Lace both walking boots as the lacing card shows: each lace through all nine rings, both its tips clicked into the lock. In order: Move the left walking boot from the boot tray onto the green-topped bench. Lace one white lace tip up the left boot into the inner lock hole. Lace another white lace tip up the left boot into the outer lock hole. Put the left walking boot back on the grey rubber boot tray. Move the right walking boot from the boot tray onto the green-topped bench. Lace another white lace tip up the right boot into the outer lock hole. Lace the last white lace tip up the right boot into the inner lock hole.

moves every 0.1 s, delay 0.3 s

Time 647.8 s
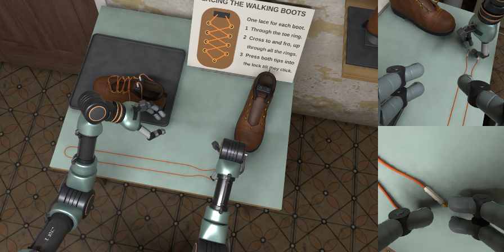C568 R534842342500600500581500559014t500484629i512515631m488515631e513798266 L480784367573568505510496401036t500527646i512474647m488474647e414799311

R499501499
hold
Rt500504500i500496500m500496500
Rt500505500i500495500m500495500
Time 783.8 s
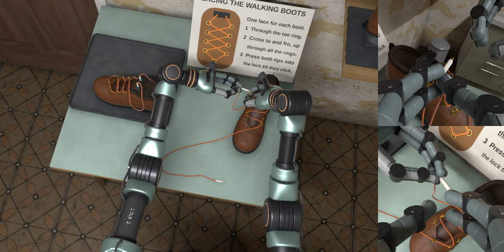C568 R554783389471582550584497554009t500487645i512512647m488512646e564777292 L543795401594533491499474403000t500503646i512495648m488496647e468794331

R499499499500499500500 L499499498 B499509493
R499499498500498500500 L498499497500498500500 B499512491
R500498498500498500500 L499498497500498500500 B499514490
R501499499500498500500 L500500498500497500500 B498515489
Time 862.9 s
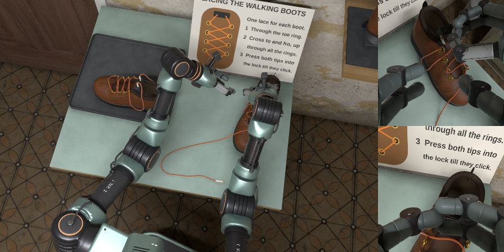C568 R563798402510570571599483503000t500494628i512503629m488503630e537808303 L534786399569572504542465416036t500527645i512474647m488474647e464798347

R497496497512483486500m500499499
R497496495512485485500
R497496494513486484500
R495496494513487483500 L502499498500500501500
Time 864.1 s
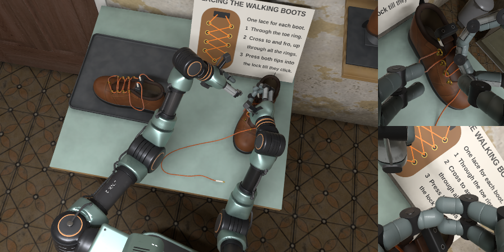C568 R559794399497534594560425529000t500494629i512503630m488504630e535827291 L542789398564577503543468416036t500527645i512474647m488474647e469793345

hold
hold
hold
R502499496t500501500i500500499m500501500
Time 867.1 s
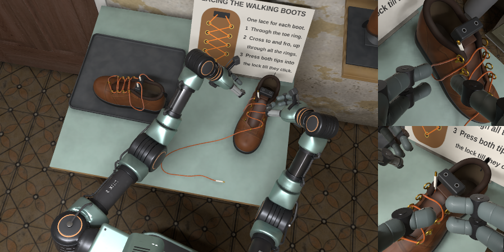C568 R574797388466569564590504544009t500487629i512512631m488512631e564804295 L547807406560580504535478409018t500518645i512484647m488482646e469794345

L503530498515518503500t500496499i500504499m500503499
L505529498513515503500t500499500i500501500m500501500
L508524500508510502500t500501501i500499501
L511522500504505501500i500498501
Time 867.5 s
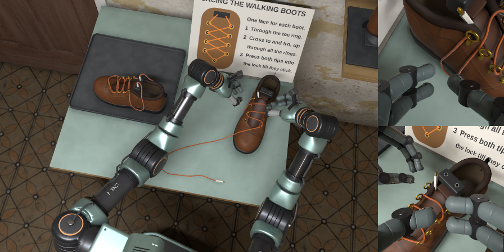C568 R574797388465569564590504544009t500487629i512512631m488512631e564804295 L548818405558581505510499401013t500515645i512486646m488485646e469799342

L510517501502502500500
L508512500
L504505500
L501502499
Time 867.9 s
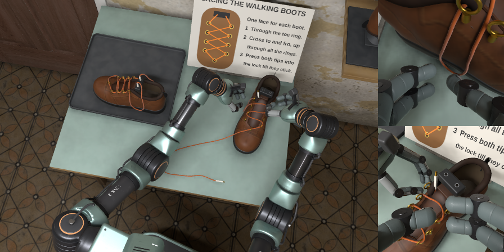C568 R574797388465569564590504544009t500487629i512512631m488512631e564804295 L551830405557582507494512401011t500515645i512487647m488486646e470802340

hold
hold
hold
R501501500501498495500 L496494498t500504500i500496500m500496501
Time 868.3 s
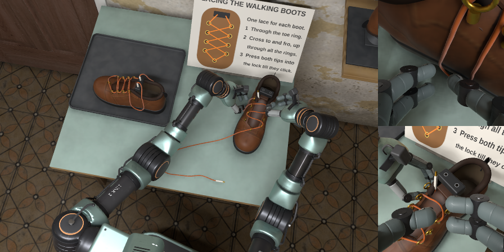C568 R574797388465569564590504544009t500487629i512512631m488512631e564804295 L554834406557582507494513401012t500515646i512486647m488486646e471800340

R502503502501495488500 L492489497t500512500i500488500m500488501
R504506503502491479500 L487481497m500488500
R506508505502488472500 L484474497
R509509505502486467500 L483466497
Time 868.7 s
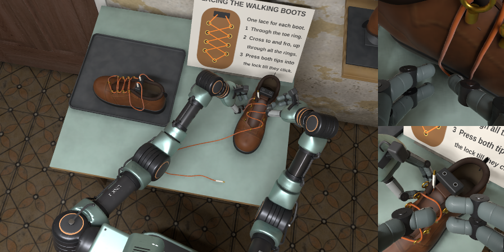C568 R575798389469571563588498547009t500487629i512512631m488512631e563804296 L553832405557582507494513401020t500520646i512482647m488482647e471801340

R509508504500485465500 L485461496m500499500
R510506501498484465500 L489457497499500498500
R510503499496483466500 L494459497497500495500
R511500498494482466500 L501467496493500489500
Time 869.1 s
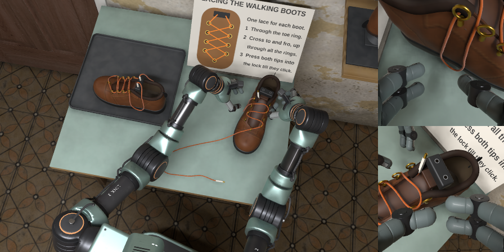C568 R580802391491580559569462562009t500487629i512512631m488512631e557803299 L547819405557582507494513401036t500527646i512474647m488474646e469802341

R510498497492482465500 L508475494489500482500
R509495495489483467500 L513484493486499477500
R508493493487483467500 L517488492484499473500
R508489491485482468500 L520490491483499471500
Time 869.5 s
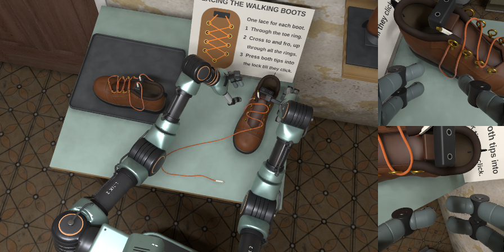C568 R584803390513584552533447578009t500487629i512512631m488512631e552803301 L547806404566575502495507400036t500527646i512474647m488474647e468798344

R508488489484483470500 L519491491484499471500
R507486489483485472500 L517492492486499475500
R505487489483487475500 L513494494488499480500
R503489491487491482500 L509495496493500487500
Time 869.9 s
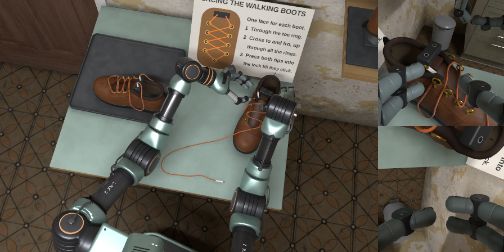C568 R588800387539582541489460591009t500487629i512512631m488512631e545802304 L554801400588546488495484401036t500527646i512474647m488474647e464803345

R502493494493495489500 L504497497497500493500
R501497497497497495500
hold
hold
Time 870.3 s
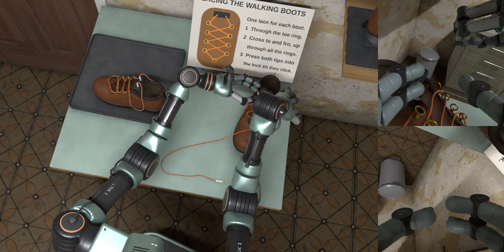C568 R591796383558575531465488593009t500487629i512512631m488512631e538802306 L560798398596520483490470405036t500527646i512474647m488474647e462809343

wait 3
L500499498
hold
L500499498
hold
hold
B498501505
B494504519
B488508537
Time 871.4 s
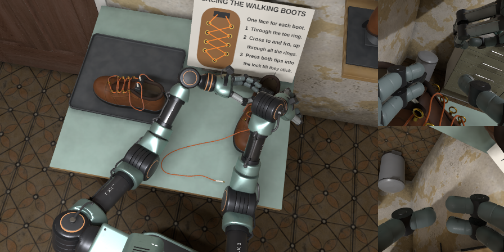C568 R591796383558575531464489593009t500487629i512512631m488512631e538802306 L560798398597520483490470405036t500527646i512474647m488474647e462809343

B484511550
B483512553
B486510545
B491506530
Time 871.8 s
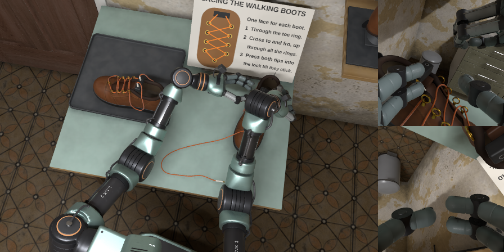C568 R578796389555575536457489590009t500487629i512512631m488512631e528802309 L546798402597520490497470405036t500527646i512474647m488474647e449810339

hold
hold
hold
R499498498500500500500
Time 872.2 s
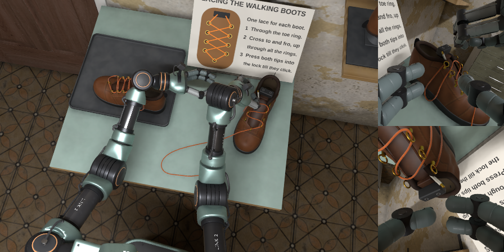C568 R554795397552575541448489585009t500487629i512512631m488512631e517802312 L521798407598519501507470405036t500527646i512474647m488474647e436809335

hold
hold
hold
hold
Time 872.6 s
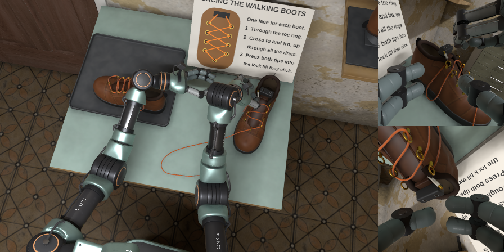C568 R555796398552575541448489585009t500487629i512512631m488512631e517802312 L522798407598520501507470405036t500527646i512474647m488474647e436809335

R502503500501500499500
R505508502501500498500
R508515504501501497500
R511519506502501495500
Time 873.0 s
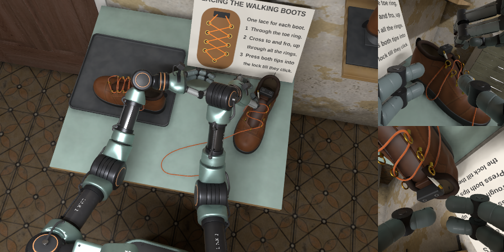C568 R555796398552575541448489585009t500487629i512512631m488512631e517802312 L522798407598520501507470405036t500527646i512474647m488474647e436809335

R511519506504501492500
R510517506506502490500
R507513505507502489500
R506511504507502489500
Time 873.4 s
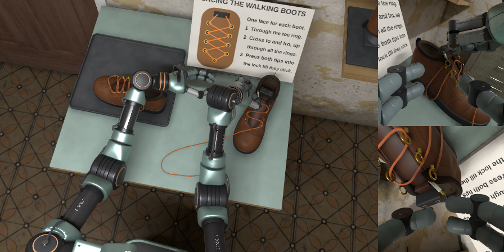C568 R559802400557571542448491585009t500487629i512512631m488512631e517807310 L522798407598520501507470405036t500527646i512474647m488474647e436809335

R504506502505501492500
R502502501503501495500
hold
hold
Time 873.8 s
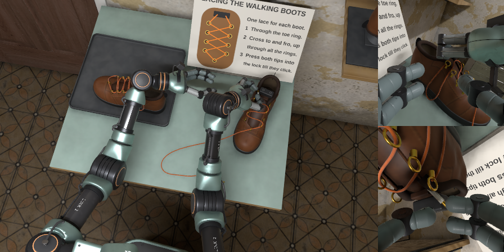C568 R562807402566559545449491586009t500487629i512512631m488512631e514813307 L522798407598520501507470405036t500527646i512474647m488474647e436809335

hold
R501499499501499500500 L500496498
R502500500502499499500 L500492498
R504501501503500497500 L500488499
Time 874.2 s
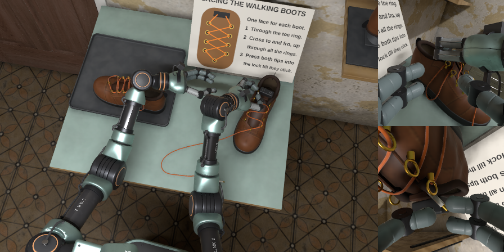C568 R563808403569555546450492586009t500487629i512512631m488512631e513814307 L522798407598520501507470405036t500527646i512474647m488474647e436809335

R504502501504500496500 L500487499
R503502501 L499489499
R502501501 L499492498
hold
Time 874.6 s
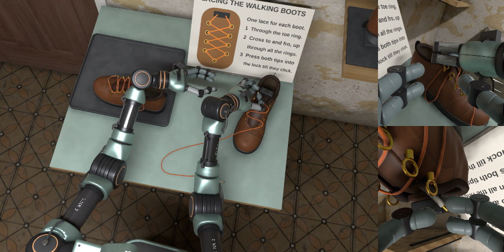C568 R565809403571551549449490585009t500487629i512512631m488512631e513816305 L522794407598520501507470405036t500527646i512474647m488474647e436808336

hold
hold
Rt500505500i500495500m500495500
hold
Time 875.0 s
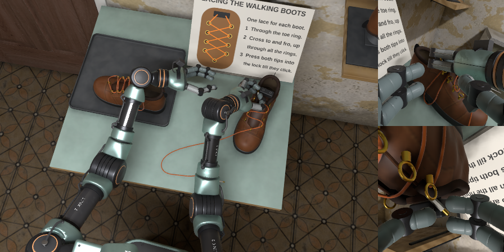C568 R565809404571550549448490585009t500487629i512512631m488512631e513816305 L522793407598520501507470405036t500527646i512474647m488474647e436807336

Rt500505500i500495500m500495500
Rt500499500i500495500m500499500
Rt500501498i500499499m500498498 L500499499
Rt500503497i500499498m500496497
Rt500504497i500499498
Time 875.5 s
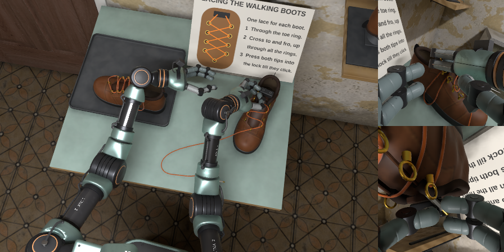C568 R565809404571550549448490585001t500490630i512507631m488509632e513817305 L522793407598520501507470405036t500527646i512474647m488474647e436807336

Rt500502499i500499499m500498499
hold
Rt500500501i500499499
Rt500501500i500498499
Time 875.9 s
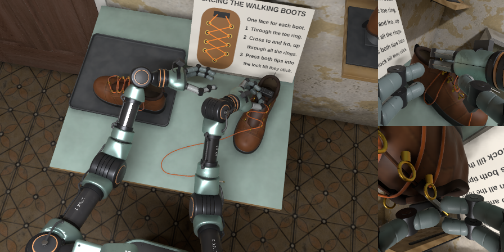C568 R565809404571550549448490585000t500491628i512508630m488507629e513816305 L522793407598520501507470405036t500527646i512474647m488474647e436807336

R500498498
hold
R499499498
R499499498
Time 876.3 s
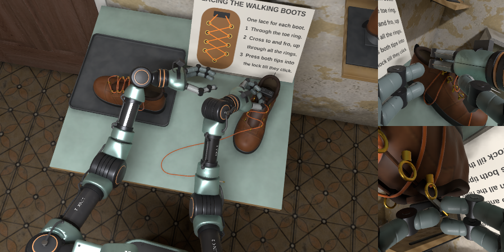C568 R565809404571550549448490585000t500491629i512508630m488507629e513816305 L522793407598520501507470405036t500527646i512474647m488474647e436807336

hold
hold
R499498499
R499497500500500501500
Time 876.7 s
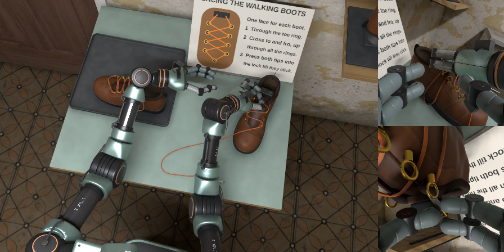C568 R565809404571550549448490585000t500491629i512508630m488507629e513817305 L522793407598520501507470405036t500527646i512474647m488474647e436807336

R499496500499500501500
R500496500499500501500
hold
hold
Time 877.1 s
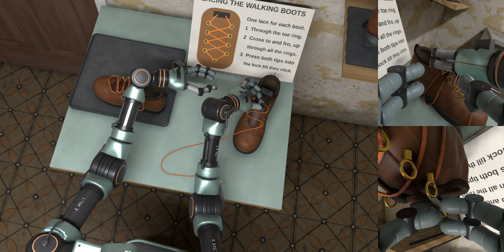C568 R565808404571551549448490585000t500491629i512508630m488507629e513816305 L522793407598520501507470405036t500527646i512474647m488474647e436807336

hold
R500497499
R500496499
R500494500
R500494501
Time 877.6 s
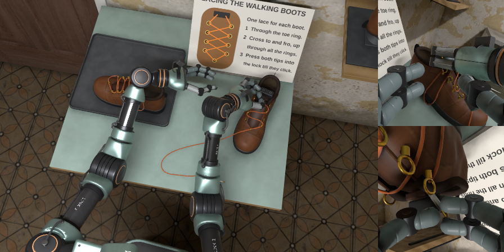C568 R565808404570552549448490585000t500491629i512508630m488507629e514815306 L522793407598520501507470405036t500527646i512474647m488474647e436807336

R498494502
R497496503
R495497504500500501500
R495498504
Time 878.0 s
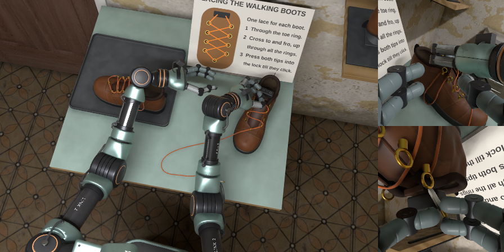C568 R565806404570552549448490585000t500491629i512508630m488507629e514814307 L522793407598520501507470405036t500527646i512474647m488474647e436807336

R494498504500500501500
R494499503499500501500
R494499502
R494500501499500502500
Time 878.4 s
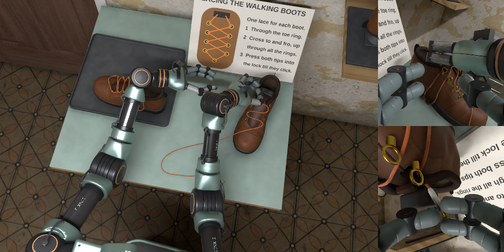C568 R563806407570552548449490585000t500491629i512508630m488507629e514811308 L522793407598520501507470405036t500527646i512474647m488474647e436807336

R496499501
R498499500
hold
hold
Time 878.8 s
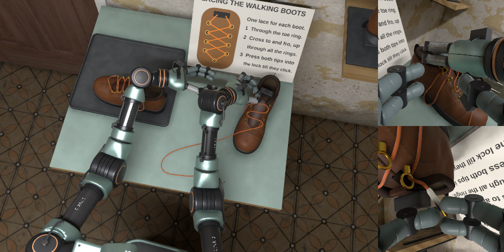C568 R561806408569555548449490585000t500491629i512508630m488507629e513809309 L522793407598520501507470405036t500527646i512474647m488474647e436807336

hold
hold
hold
hold
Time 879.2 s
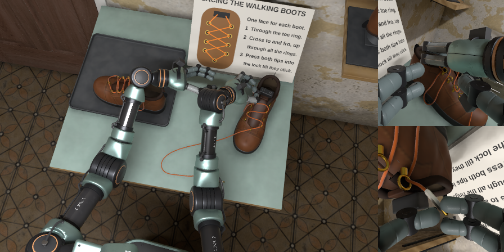C568 R561806408569555548449490585000t500491629i512508630m488507629e513809309 L522793407598520501507470405036t500527646i512474647m488474647e436807336

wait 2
R499500500501500501500 L499496500
R499501501502501503500 L497494501
R498502502504501504500 L496490503
R497503502505501505500 L495489504
R496504503505501506500 L495490503
R497503503505501506500 L496493502
R496502503505501506500
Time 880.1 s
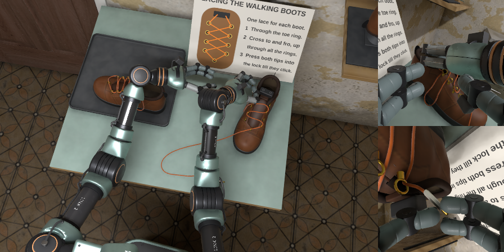C568 R560807409568556549450486586000t500490629i512508630m488507629e514809309 L521791408598520501507470405036t500527646i512474647m488474647e436806337

R497502502504501506500
R497500502503501504500t500502499
R498499501
Rm500499500
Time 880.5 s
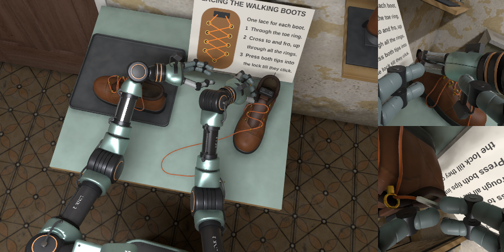C568 R559809411563557552454474585000t500490629i512507630m488507629e514810309 L520788409598520501507470405036t500527646i512474647m488474647e435803339

Rt500503498i500498499
Rt500504498m500498500
hold
Rt500505497i500497498m500498499
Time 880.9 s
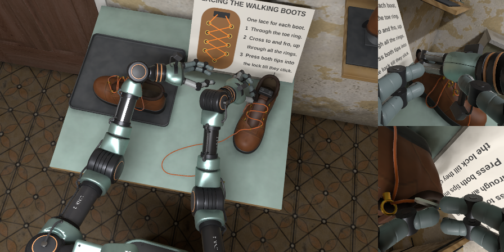C568 R558809412562558553455472585000t500490630i512507630m488506629e514809309 L520788409598520501507470405036t500527646i512474647m488474647e435803339

hold
hold
Ri500497499
hold
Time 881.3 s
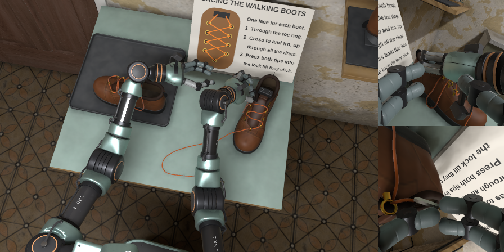C568 R558809412562558553455472585000t500491629i512507630m488504629e514809309 L520788409598520501507470405036t500527646i512474647m488474647e435803339

hold
hold
hold
hold
